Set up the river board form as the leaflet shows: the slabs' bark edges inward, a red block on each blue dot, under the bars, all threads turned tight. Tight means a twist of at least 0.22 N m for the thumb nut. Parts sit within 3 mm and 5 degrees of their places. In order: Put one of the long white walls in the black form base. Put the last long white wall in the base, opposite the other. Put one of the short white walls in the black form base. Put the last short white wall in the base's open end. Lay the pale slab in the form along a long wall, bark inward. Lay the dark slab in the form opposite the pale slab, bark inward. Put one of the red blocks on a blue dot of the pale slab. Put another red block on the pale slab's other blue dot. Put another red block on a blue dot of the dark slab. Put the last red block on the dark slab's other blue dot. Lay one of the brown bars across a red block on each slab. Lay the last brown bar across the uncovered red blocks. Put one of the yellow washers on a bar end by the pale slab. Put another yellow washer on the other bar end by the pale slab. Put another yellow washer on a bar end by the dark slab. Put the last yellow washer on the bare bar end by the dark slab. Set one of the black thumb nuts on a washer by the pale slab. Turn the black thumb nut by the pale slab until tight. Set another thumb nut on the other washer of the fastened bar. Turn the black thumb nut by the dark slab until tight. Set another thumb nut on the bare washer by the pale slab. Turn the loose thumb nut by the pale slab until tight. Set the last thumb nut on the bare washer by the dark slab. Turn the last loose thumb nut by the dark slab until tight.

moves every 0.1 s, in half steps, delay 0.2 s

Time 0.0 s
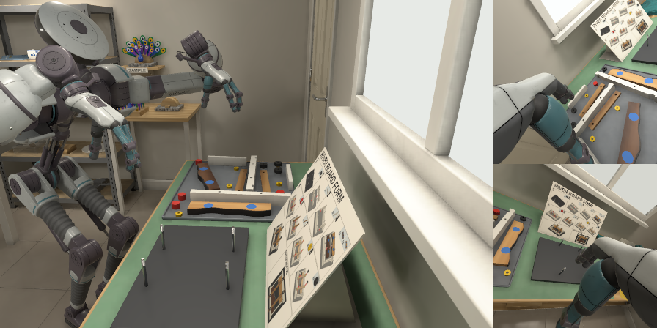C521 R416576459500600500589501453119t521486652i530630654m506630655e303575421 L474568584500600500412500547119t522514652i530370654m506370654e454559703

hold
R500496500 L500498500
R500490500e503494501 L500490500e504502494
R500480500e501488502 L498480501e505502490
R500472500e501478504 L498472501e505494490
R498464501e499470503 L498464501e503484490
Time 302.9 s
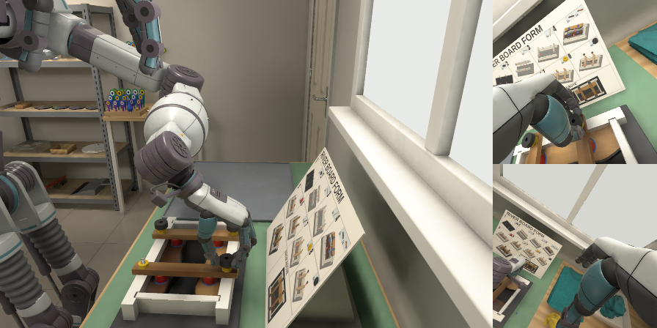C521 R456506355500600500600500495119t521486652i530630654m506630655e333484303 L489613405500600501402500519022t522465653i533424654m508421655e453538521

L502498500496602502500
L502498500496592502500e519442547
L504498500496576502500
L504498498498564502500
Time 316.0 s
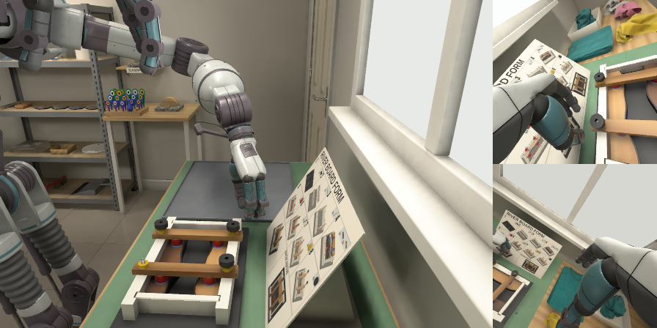C521 R457507355500600501600500495119t521486652i530630654m506630655e333484303 L502604449501600500459500591036t522470653i533414654m509414655e449521575

L529522604500520502500e470504554
L533522603500520500500e471510546
L537524599500520500500e473518534
L543530595502522502500e481526519
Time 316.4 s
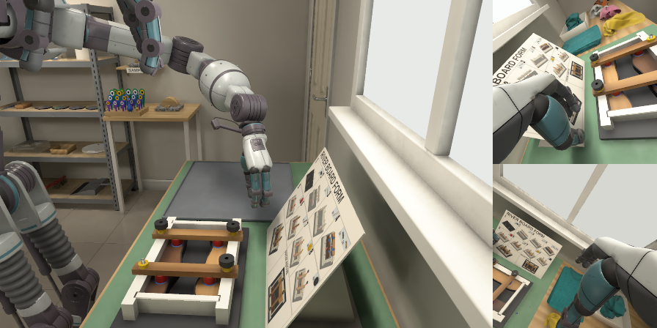C521 R457506355500600500600500495119t521486652i530630654m506630655e333484303 L508608471501600499472501596036t522470653i533414654m509414655e443522587

L554530588500524502500e490528503
L565534575500524500500
L574536561502524500500
L575532541502520500500
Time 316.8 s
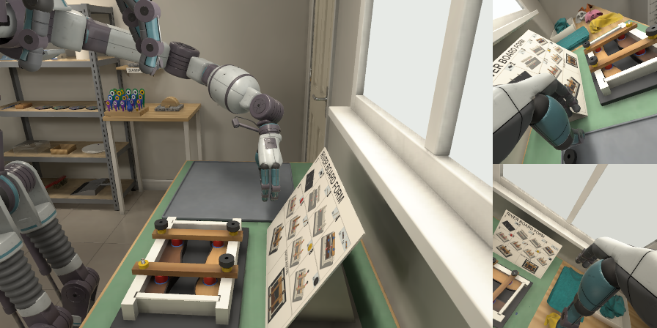C521 R457507355500600500600500495119t521486652i530630654m506630655e333484303 L519615490500600499488501599036t522470653i533414654m509414655e440528589

L572528525502518498500
L559528510502514498500
L548522501502510498500
L528512500
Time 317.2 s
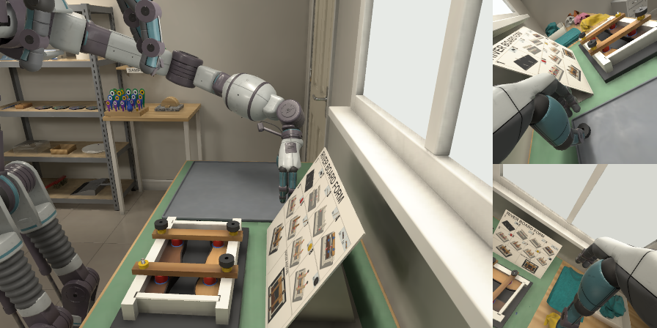C521 R457506355500600500600500495119t521486652i530630654m506630655e333484303 L533621497500600498502502600036t522470653i533414654m509414655e445534574

hold
hold
hold
L484512499502502500500e497496512
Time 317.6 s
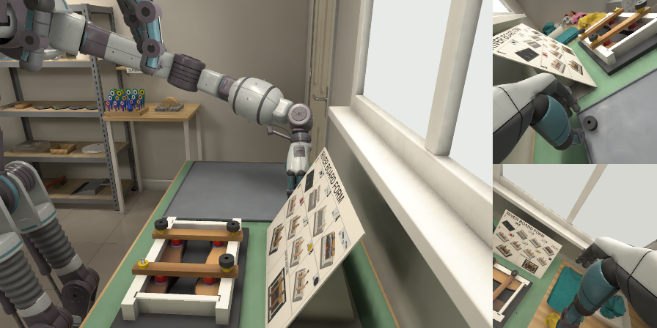C521 R457506355500600500600500495119t521486652i530630654m506630655e333484303 L537622497500600499504501600036t522470653i533414654m509414655e447535569

L470526500e491502519
L474536500
L488536501
L496534500
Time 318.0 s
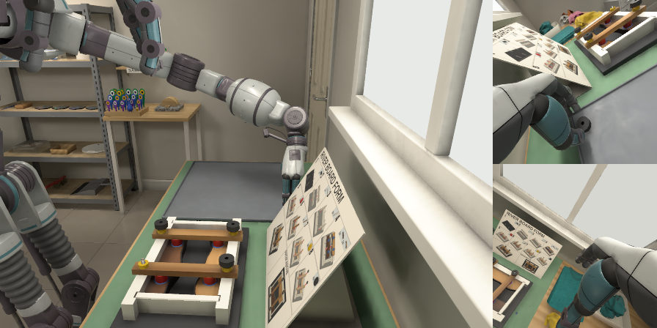C521 R457506355500600500600500495119t521486652i530630654m506630655e333484303 L533627497500600500505500600036t522470653i533414654m509414655e445535572

L498528500
L502512498
L500504500
hold
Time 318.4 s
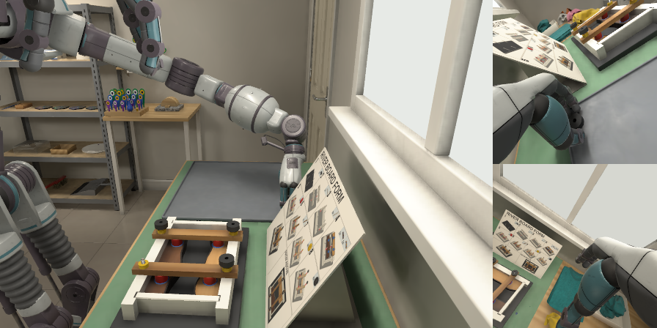C521 R457506355500600500600500495119t521486652i530630654m506630655e333484303 L532632497500600500505500600036t522470653i533414654m509414655e445539570

Lt500499500m500503499
Lt500496500i500504500m500506499
hold
Lt500496500i500504500m500505500
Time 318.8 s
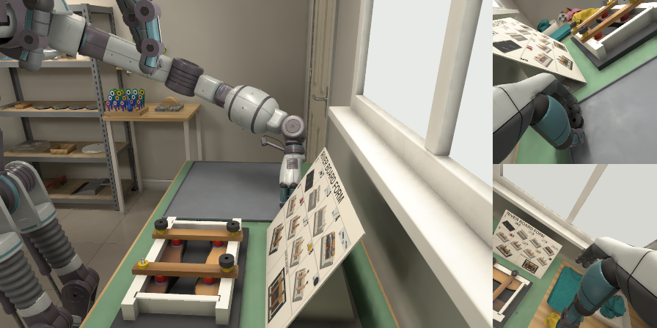C521 R457506355500600500600500495119t521486652i530630654m506630655e333484303 L532632497500600500505500600033t522469653i533415654m509417654e445539570

Lt500501500i500504500m500499500
Li500504500m500499500
Li500504500
Lt500499500i500499500
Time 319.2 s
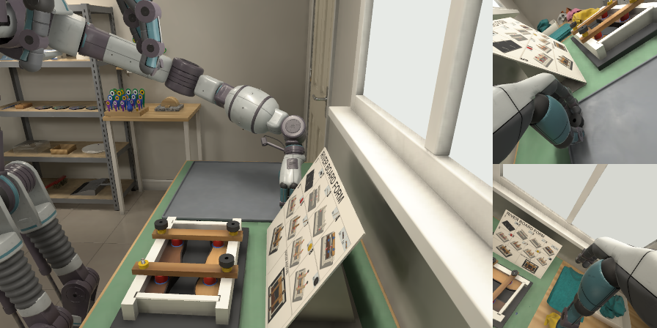C521 R457506355500600500600500495119t521486652i530630654m506630655e333484303 L532632497500600500505500600029t522468653i533421654m509418654e445539570

Lt500494499i500501499m500503499
Lt500491499i500502499m500504499
hold
Lt501492498i499504499
